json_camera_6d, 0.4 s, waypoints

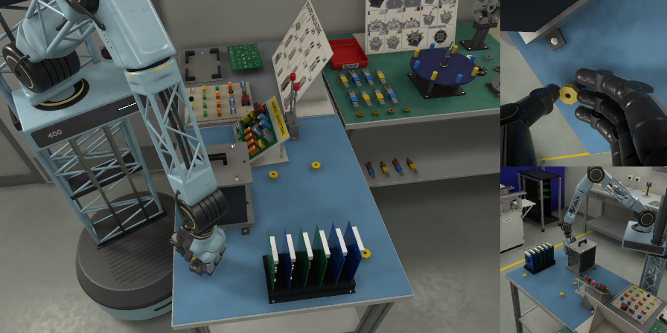R -138 250 988, -14 59 79, 90 41 -15, 22, tips 0 -46 176, 30 -2 169, 0 0 169, -30 -2 169. Base. Camera 928, -4 -66 -75
{"arm": {"position": [-0.138, 0.250, 0.988], "rotation": [0.410, -0.695, 0.591, 0.902, 0.406, -0.149], "gripper": 0.022, "thumb": [0.000, -0.046, 0.176], "index": [0.030, -0.002, 0.169], "middle": [0.000, 0.000, 0.169], "ring": [-0.030, -0.002, 0.169]}, "base": [0.000, 0.000, 0.000]}

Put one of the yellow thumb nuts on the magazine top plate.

{"arm": {"position": [-0.123, 0.193, 0.919], "rotation": [0.419, -0.692, 0.588, 0.898, 0.411, -0.155], "gripper": 0.008, "thumb": [0.000, -0.037, 0.175], "index": [0.030, -0.002, 0.169], "middle": [0.000, -0.005, 0.166], "ring": [-0.030, -0.001, 0.169]}, "base": [0.000, 0.000, 0.000]}
